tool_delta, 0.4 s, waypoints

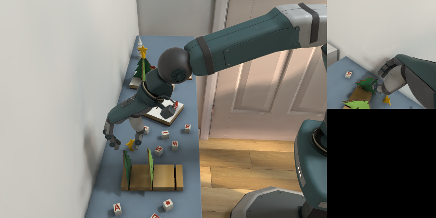R -99 520 443, -3 98 -19, -100 -2 8, 30, tips 15 24 125, 21 69 125, 4 69 125. Base. Camera 660, -1 67 74, 100 1 0

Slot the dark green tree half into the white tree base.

R493500574500501500501t500500500i499500500m500500500 B500500500
